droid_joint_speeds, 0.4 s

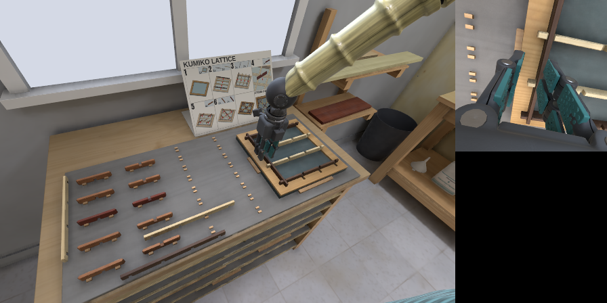R joints 144 31 10 123 -59 -37 56, 604 -303 89, 0 1 -100, -23 -97 0, 30. Torso joints 650. Base. Camera 268 131 621, 54 -43 -72, -56 -83 8

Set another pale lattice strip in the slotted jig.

[0.00, -0.64, 0.12, 0.15, 0.47, 0.38, 1.34, 0.73, -0.003, 0.000, 0.000, 0.000]
